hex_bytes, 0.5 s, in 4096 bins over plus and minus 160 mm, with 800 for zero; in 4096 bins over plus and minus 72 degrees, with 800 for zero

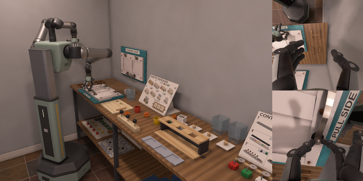R -530 735 2259, -1 100 0, -62 -1 -78, 14, tips 0 -16 144, 23 96 135, 0 15 146, -23 97 134. L -733 347 2547, 0 100 -1, -45 1 90, 76, tips 0 48 145, 23 -46 147, 0 -46 146, -23 -46 147. Base. Camera 1619, 0 32 95, 100 0 0

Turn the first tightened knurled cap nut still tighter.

80480B7F880E7FCAB1FFF8008008008007C68358008008008007B383680180580280080080064B800800800800800800800800800800800800800800800
